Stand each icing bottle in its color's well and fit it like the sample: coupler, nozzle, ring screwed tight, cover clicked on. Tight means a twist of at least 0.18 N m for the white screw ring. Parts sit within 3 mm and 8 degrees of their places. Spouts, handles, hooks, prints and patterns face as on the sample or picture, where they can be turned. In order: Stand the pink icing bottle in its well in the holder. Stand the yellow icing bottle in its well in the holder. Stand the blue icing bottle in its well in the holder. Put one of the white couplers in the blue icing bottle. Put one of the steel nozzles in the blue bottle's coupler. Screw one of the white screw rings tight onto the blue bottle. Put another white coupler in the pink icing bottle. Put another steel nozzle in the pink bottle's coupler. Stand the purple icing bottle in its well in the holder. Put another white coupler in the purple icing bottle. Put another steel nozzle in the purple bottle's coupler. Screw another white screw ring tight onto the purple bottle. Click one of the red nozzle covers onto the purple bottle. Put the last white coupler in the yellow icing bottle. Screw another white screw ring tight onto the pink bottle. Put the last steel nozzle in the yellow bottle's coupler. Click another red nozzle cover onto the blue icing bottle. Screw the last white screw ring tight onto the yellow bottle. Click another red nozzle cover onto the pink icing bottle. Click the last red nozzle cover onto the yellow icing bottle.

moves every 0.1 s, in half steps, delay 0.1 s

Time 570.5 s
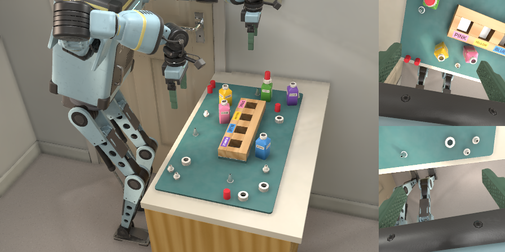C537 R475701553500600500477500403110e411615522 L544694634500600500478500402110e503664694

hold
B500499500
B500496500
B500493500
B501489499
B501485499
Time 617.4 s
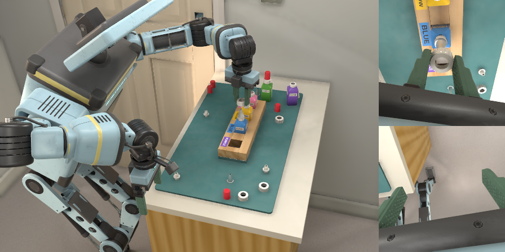C537 R455725465500600500473500404110e391644431 L528723575500600500581500441032e497685643

L499524502
L499538502
L499548502
L500546500
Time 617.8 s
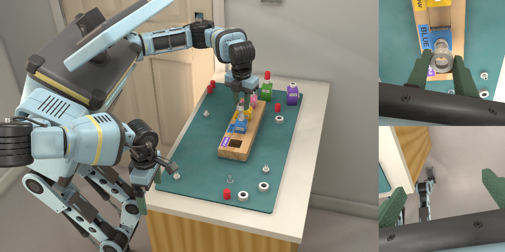C537 R455725465500600500473500404110e391644431 L528730576500600500581500441032e496688644

L500536500
L500526500
L500518500
L500512500
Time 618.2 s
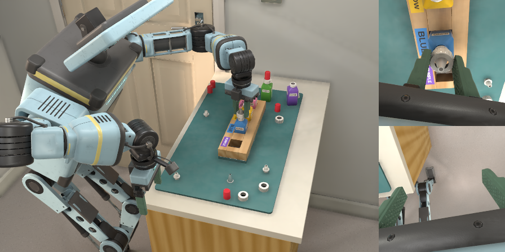C537 R455725465500600500473500404110e391644431 L528737576500600500581500441032e496692645

L500508500
hold
L500502500
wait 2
L500502500500544500500
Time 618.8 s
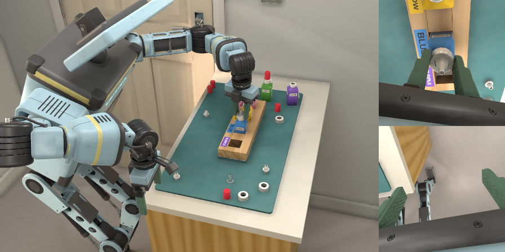C537 R455725465500600500473500404110e391644431 L528738576500600500581500441032e496693645

L500502500500588500500e500496500
L500502500500602500500
L500504500500604500500
L500504500502604501500e500498500
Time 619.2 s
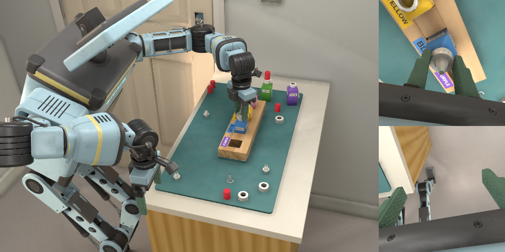C537 R455725465500600500473500404110e391644431 L528738576500600500542500409032e496692645

L499504502502606501500
L499504502499606502500
L499504502499604502500e501496503
L500504500502604501500
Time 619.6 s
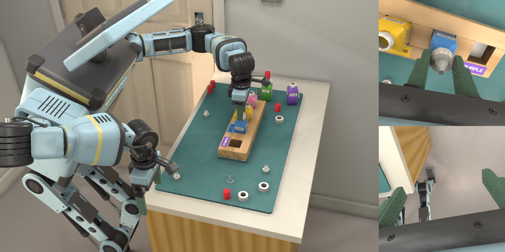C537 R455725465500600500473500404110e391644431 L528738576500600500464500407032e496692645

L500504500502604501500
L501504503502606501500
L501504503502606501500e500494500
L501504503502606501500
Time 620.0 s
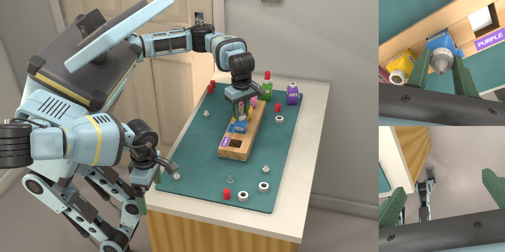C537 R455725465500600500473500404110e391644431 L528738575500600500409500459032e496692645

L501504503502604501500
L501504503502604501500
L501504503502606501500e500496500
L501504503502604501500
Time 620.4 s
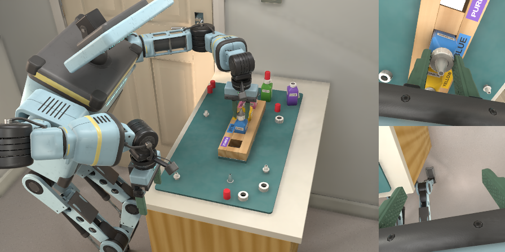C537 R455725465500600500473500404110e391644431 L528738575500600500407500536032e496692645

L501504503500604500500
L501504503501606498500
L501504503501604498500e500496500
L504504501502604501500
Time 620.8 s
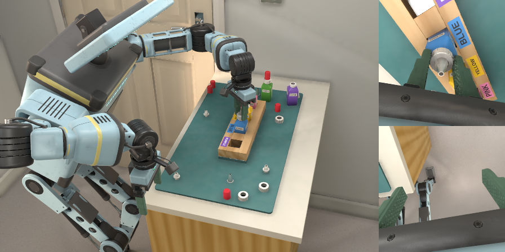C537 R455725465500600500473500404110e391644431 L528738575500600499460500592032e496692645

L504504501502606501500
L502504501501604498500
L502504501501604498500e500496500
L502504501501604498500
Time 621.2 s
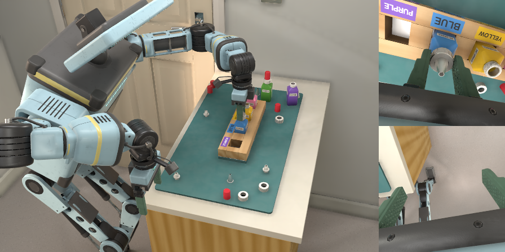C537 R455725465500600500473500404110e391644431 L528738576499600500537501593032e496691645

L502504501501598498500
L503504499501562498500
hold
hold
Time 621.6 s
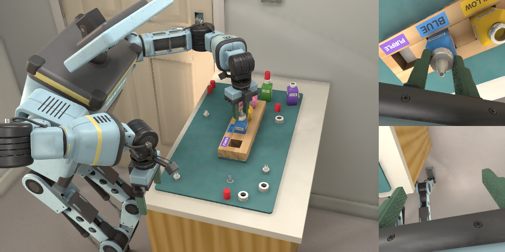C537 R455725465500600500473500404110e391644431 L528739576500600500586500551032e496691645

hold
L500500500500500500500
hold
hold
hold
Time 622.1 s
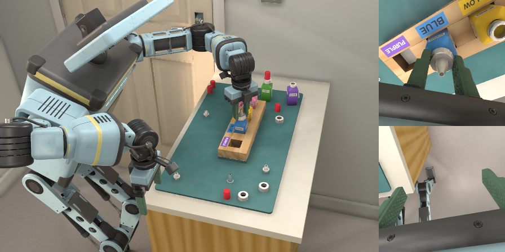C537 R455725465500600500473500404110e391644431 L528739576500600500587500550032e496691645

L503502499501452498510
L503502499501406498500
L501500498500392500500e501498498
L500496500500392500500
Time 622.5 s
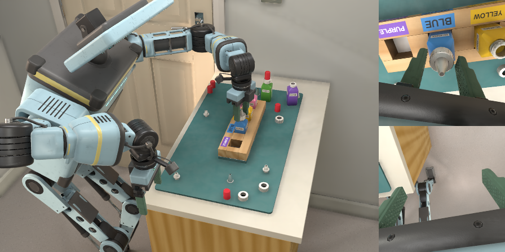C537 R455725465500600500473500404110e391644431 L528739576500600500557500582042e496692645

L500496500500390500500
L500500500500390500500
L500502500501388498500e500498500
L500500500501388498500
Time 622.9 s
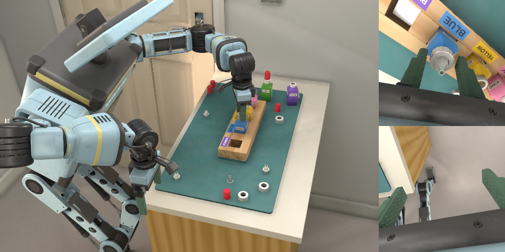C537 R455725465500600500473500404110e391644431 L528738576500600500478500598042e496692645

L500498500500390500500
L500500500500390500500
L500502500500390500500e499498502
L500502500500390500500
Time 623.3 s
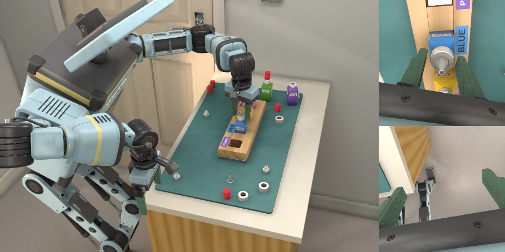C537 R455725465500600500473500404110e391644431 L528738575500600500413500549042e496692645

L502500501501390498500
L500500500501390498500
L500500500498390499500e499500502
L500500500498388499500
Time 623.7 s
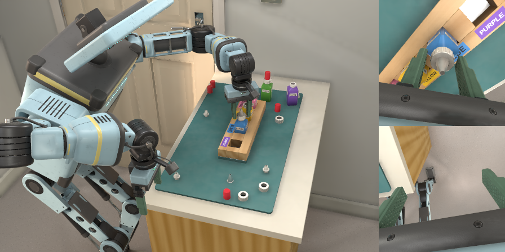C537 R455725465500600500473500404110e391644431 L528739576500600500405500469042e496693645

L500500500500390500500
L498502499500390500500e501500498
L500500500500388500500
L500498500500390500500
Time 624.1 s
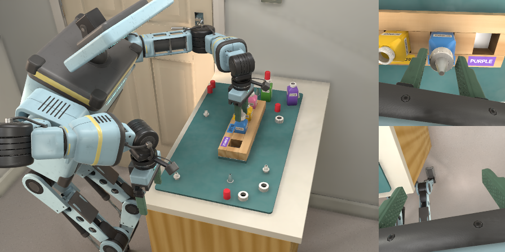C537 R455725465500600500473500404110e391644431 L528739576500600500459500409042e496693645

L500500500500390500500
L500500500501390498500e499498502
L500500500501390498500
L500500500498388499500
